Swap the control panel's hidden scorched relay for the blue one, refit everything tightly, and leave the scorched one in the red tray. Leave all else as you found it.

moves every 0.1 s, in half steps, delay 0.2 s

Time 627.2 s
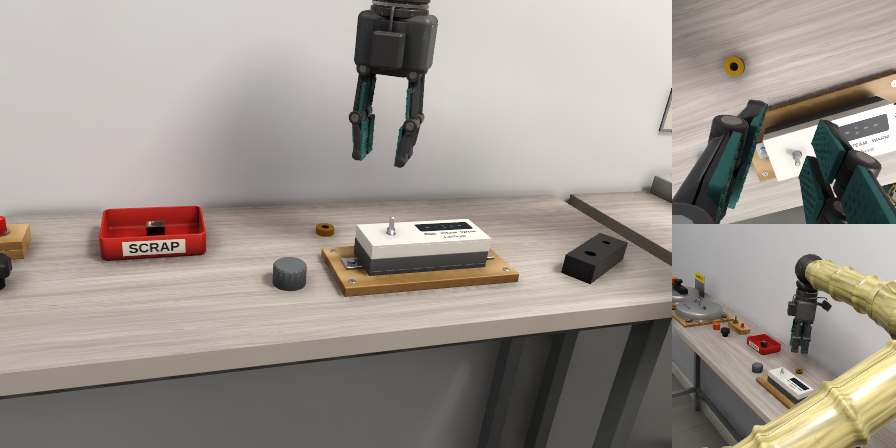C524 R513545422500600499599500487037e632492419

R461576528502412501500e460564526
R479566517502432501500e480550520
R491544505502456501500e494532513
R498520499502478501500
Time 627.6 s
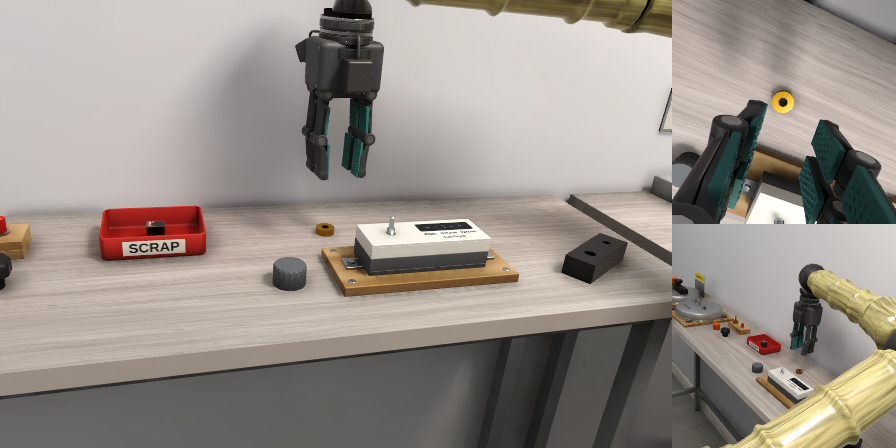C524 R502558429501600499586500551038e623505424

R500508500
hold
hold
hold
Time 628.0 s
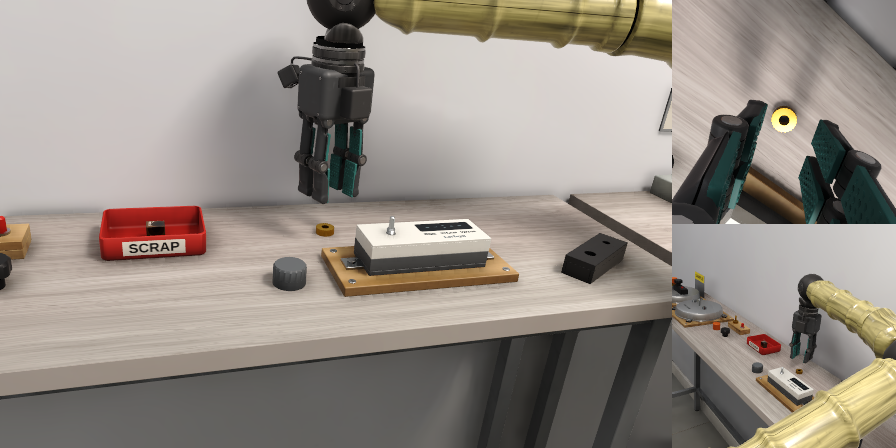C524 R501562430500600500578500563037e623507425

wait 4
R501524498
R503546499
R502554501e502528510
R499548502
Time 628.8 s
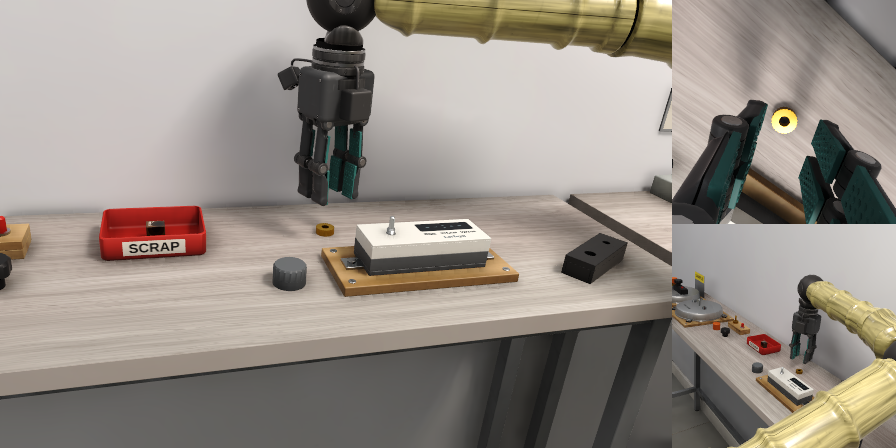C524 R501566429500600500578500563037e623508426

R500536500
R500520500
R500508500
hold
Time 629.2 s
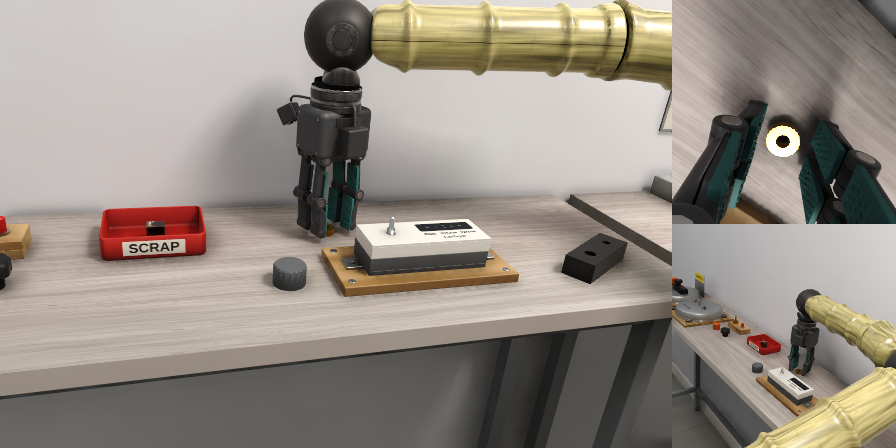C524 R502575430500600500578500563038e623512427

hold
R501498498500500500463
hold
R498500499
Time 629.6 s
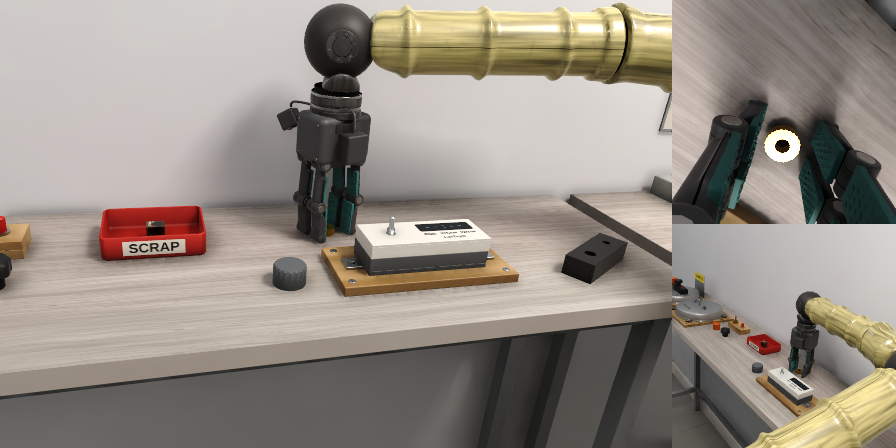C524 R502576430500600500578500563038e623513427

hold
hold
hold
hold
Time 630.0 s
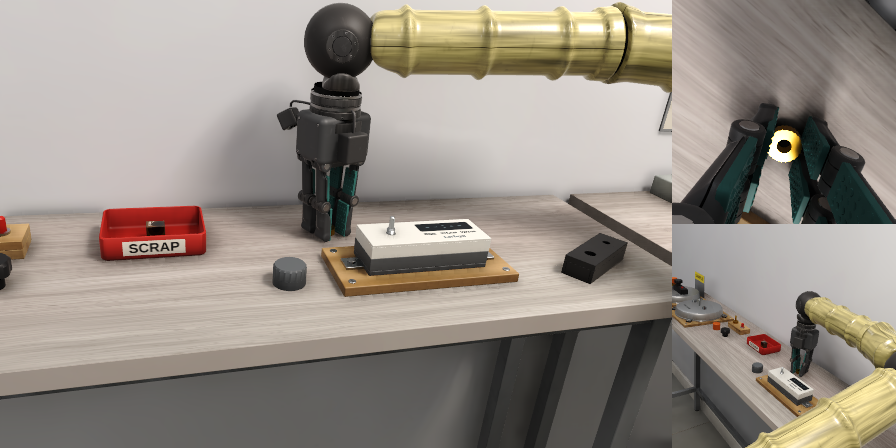C524 R501576430500600500578500563021e623513427

hold
R500492500
R501480498500496500500
R502454495500484500500e504484495
R506430492500470500500e507480494
R517420477500462500500e517474492
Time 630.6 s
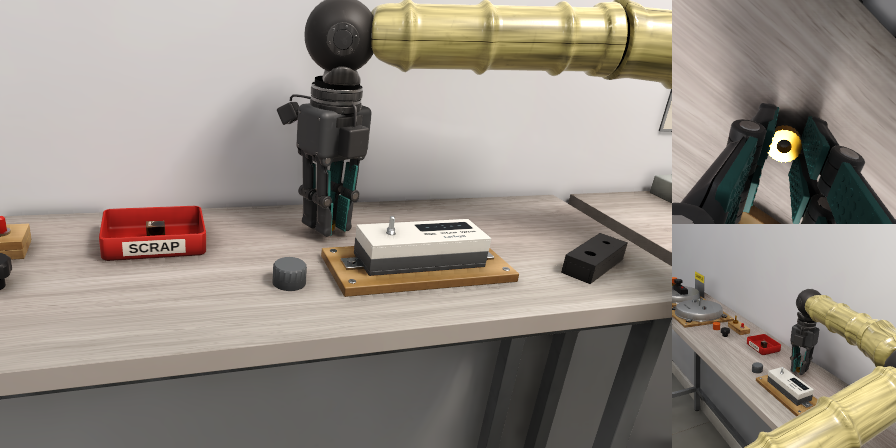C524 R502570429500600500574500567021e623511426

R531422461500458500500e527474493
R544444441500456500500e541480497
R554472428501454498500e548490500
R558492425499456497500e549500502
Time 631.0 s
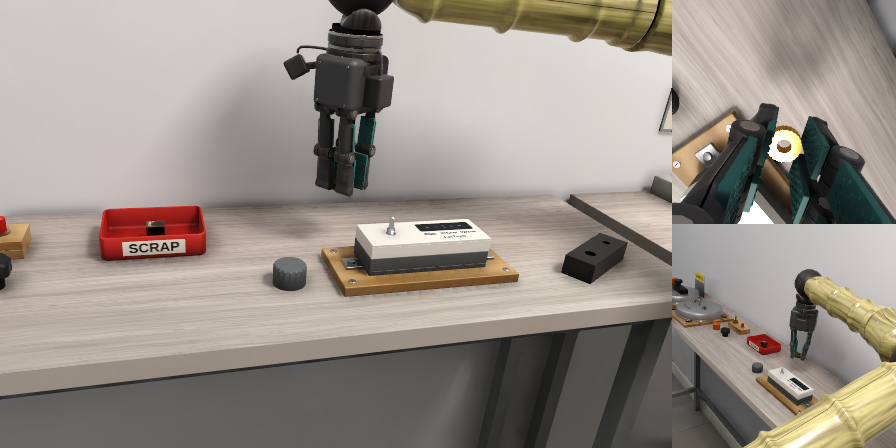C524 R508555421499600500550500587021e630505425

R554504430498460499500e544508504
R536512448498470499500
R522514470498482499500
R508510486
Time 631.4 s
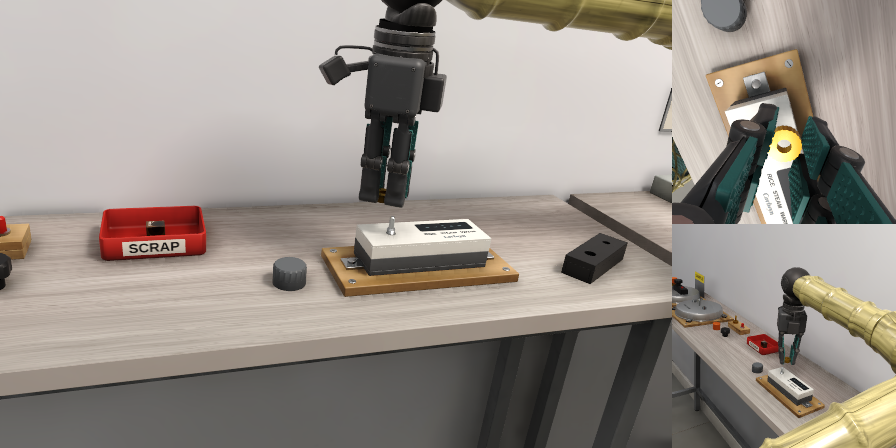C524 R519555407499600501522499598021e639506426

R502504495498498499500
hold
hold
R500502500
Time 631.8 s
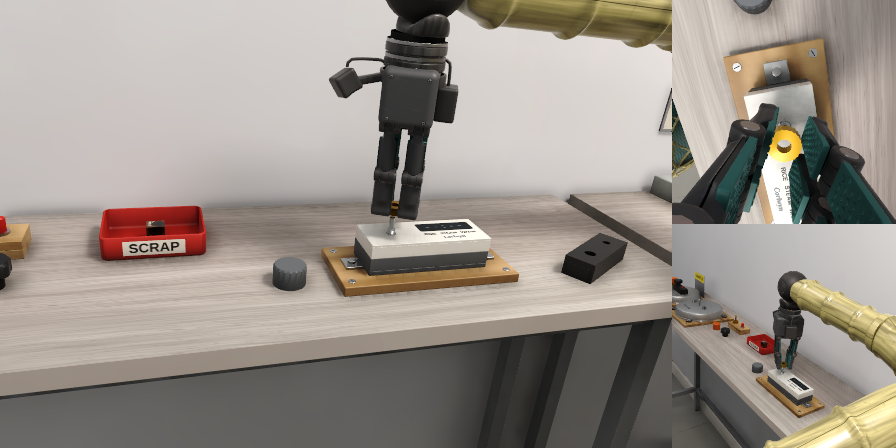C524 R521556405500600500518500598021e640506426

R500506500
R500518500
R500528500
R500528500
R500520500e498514505
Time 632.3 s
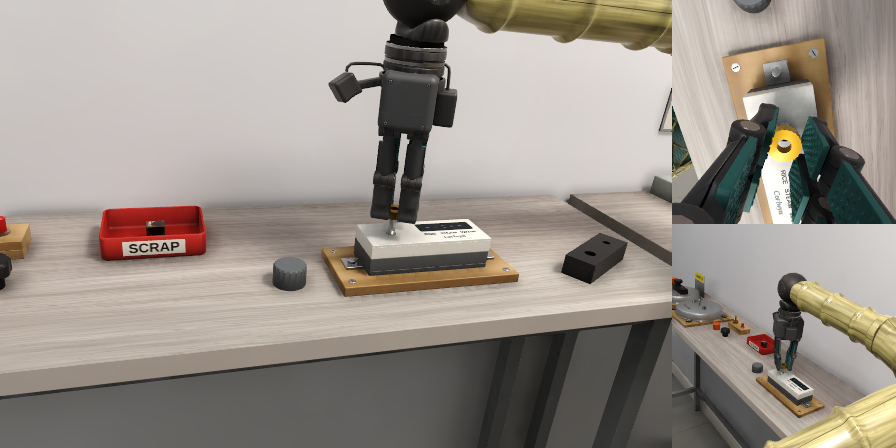C524 R521559405500600500518500598021e640508426

R500510500
hold
hold
R500504500500528500500
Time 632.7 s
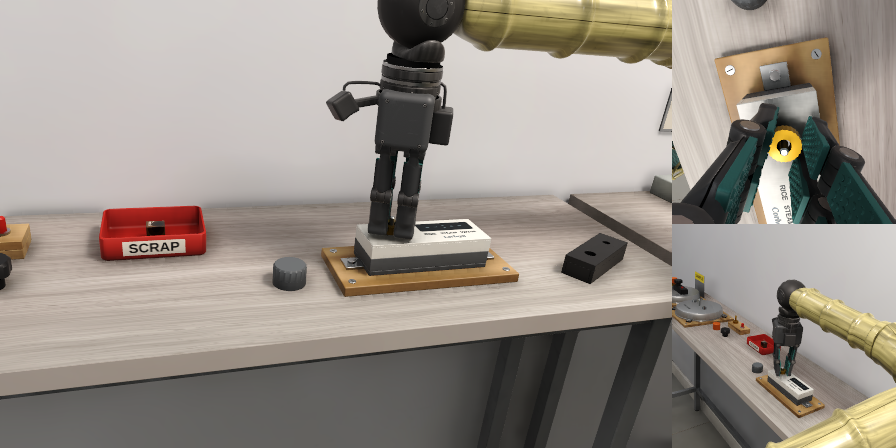C524 R520562405500600500518500598021e640509427

R500504500500560500500e499484493
R500504500500582500500
R500504500500598500500e501470487
R500504500500606500500
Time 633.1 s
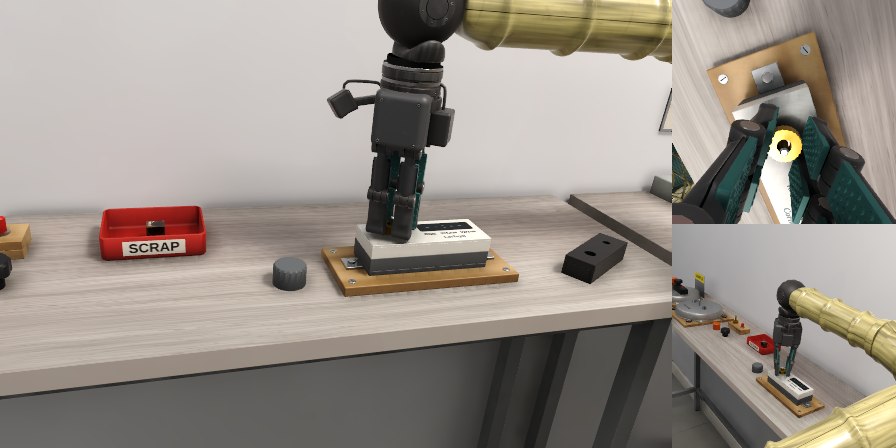C524 R520562405500600500547500588021e640506425

R500504500498606499500e500464485
R500504500498606499500e500466485
R500504500500606500500e499464482
R500504500500606500500
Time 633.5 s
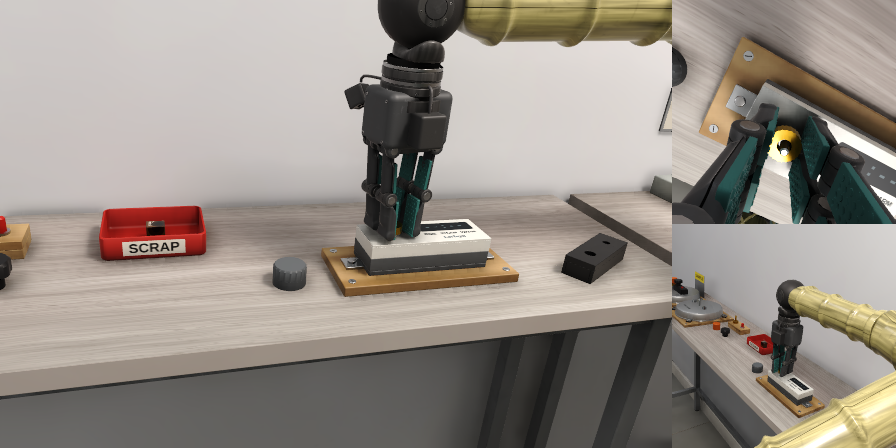C524 R520562405500600500596500529021e641498422

R500504500498606499500e501460478
R500504500498608499500e498462479
R500504500500608500500
R500504500500606500500e496458474
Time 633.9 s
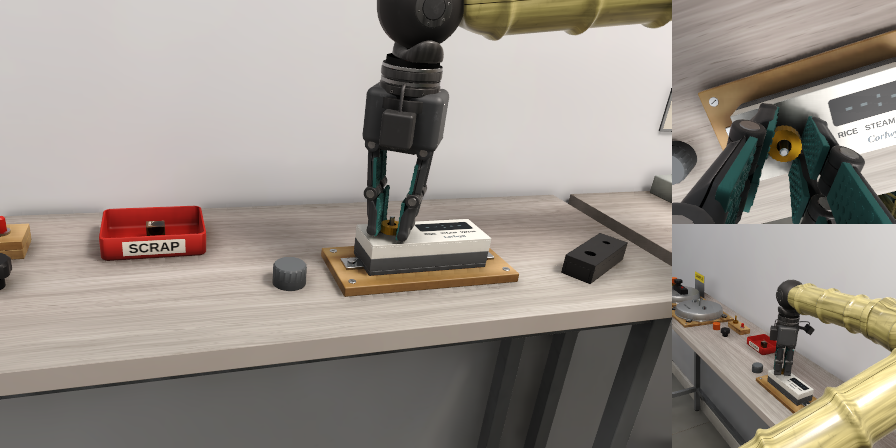C524 R520562405500600500587500451021e640489417

R501504498498606499500
R501504498498606499500e492456468
R501504498500608500500e491454467
R501504498498612499500
